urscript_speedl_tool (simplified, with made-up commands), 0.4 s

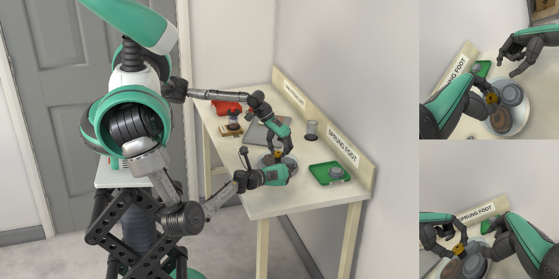R 239 950 1392, 37 41 84, 92 -26 -28, 21, tips 15 22 124, 15 72 125, 6 43 74, -10 40 66, -21 39 60. L 230 950 1487, -1 100 -2, -87 0 49, 23, tips 17 -29 124, 24 -67 125, 5 -67 125, -10 -42 57, -21 -41 52. Base. Camera 1020, -2 51 86, 100 3 0

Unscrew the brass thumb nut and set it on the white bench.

right: speedl(in_tool([0.000, 0.000, 0.000, 0.00, 0.00, 0.00]), a=5)
right: rq_move(197)
right: set_thumb([0.000, 0.000, 0.000])
right: set_index([0.000, 0.000, 0.000])
right: set_middle([0.000, 0.000, 0.000])
right: set_ring([0.000, 0.000, 0.000])
right: set_little([0.000, 0.000, 0.000])
left: speedl(in_tool([0.001, -0.001, 0.003, 0.00, -0.01, -2.02]), a=5)
left: rq_move(233)
left: set_thumb([-0.004, -0.002, 0.000])
left: set_index([0.000, 0.000, 0.000])
left: set_middle([0.000, 0.000, 0.000])
left: set_ring([-0.001, -0.002, -0.002])
left: set_little([0.000, 0.000, 0.000])
set_base([0.000, 0.000, 0.000])
